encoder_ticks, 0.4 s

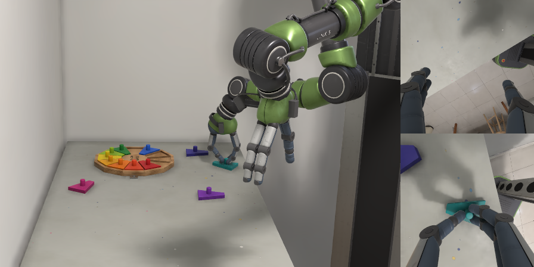R joints 99 -30 113 18 -53 136, 52 -457 29, -14 4 -99, -42 90 10, 6, tips 0 -12 146, 12 11 147, -12 11 147. L joints -16 74 3 11 -115 17, 682 29 276, 0 0 -100, -100 0 0, 126, tips 0 75 145, 12 -74 147, -12 -74 147. Torso joints 756. Base. Camera 1763 577 680, -80 -53 -28, -56 83 3
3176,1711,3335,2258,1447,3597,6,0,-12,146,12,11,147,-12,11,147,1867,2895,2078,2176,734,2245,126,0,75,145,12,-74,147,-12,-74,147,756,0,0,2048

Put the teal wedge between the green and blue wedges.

3175,1708,3356,2254,1429,3602,0,0,-6,144,12,7,145,-12,6,145,1867,2896,2078,2176,734,2244,126,0,75,145,12,-74,147,-12,-74,147,756,0,0,2048
